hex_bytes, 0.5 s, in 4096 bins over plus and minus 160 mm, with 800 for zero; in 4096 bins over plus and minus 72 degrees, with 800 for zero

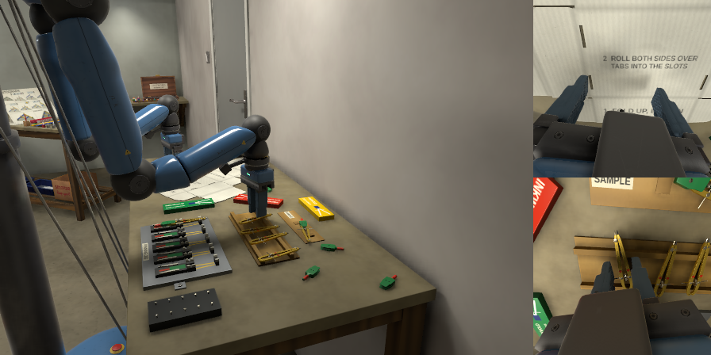R -31 399 929, 0 100 0, 55 0 -84, 28. L -356 383 1330, 0 100 0, 55 0 -83, 94. Base. Camera 441, 0 31 95, 100 2 0

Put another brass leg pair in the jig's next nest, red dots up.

805802897800800800B46800800800800800800000800800800
